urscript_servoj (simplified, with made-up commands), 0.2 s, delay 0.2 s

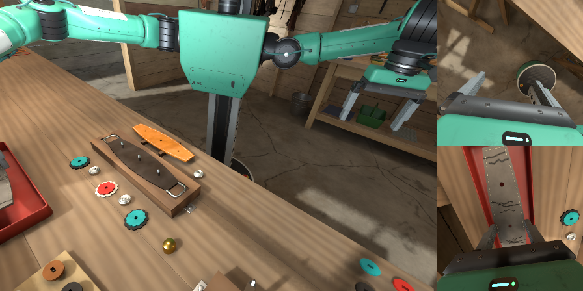R joints 101 35 -115 56 -72 80 -50, 762 -371 68, -1 0 -100, -92 38 0, 64. L joints 6 106 8 118 110 -94 29, 414 474 216, 0 0 -100, 0 -100 0, 110. Torso joints 569. Base. Camera 938 207 430, -78 -16 -60, -27 96 8
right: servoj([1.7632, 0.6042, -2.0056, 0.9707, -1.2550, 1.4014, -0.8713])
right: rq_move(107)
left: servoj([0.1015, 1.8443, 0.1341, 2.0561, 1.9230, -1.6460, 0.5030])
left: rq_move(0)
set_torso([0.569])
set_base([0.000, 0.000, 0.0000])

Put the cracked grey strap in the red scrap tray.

right: servoj([1.7283, 0.6081, -2.0076, 0.9846, -1.2678, 1.3627, -0.8600])
right: rq_move(120)
left: servoj([0.1006, 1.8445, 0.1345, 2.0559, 1.9231, -1.6457, 0.5028])
set_base([0.000, 0.000, 0.0003])
